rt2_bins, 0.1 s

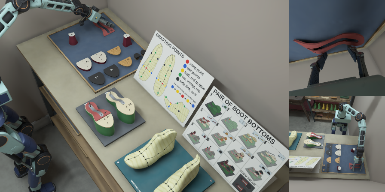R 844 214 32, 69 6 -72, -8 100 0, 81. Base. Camera 8 -1260 1323, 39 50 -77, 79 -61 1

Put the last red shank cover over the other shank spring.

0 118 127 128 128 128 128 106 128 128 128
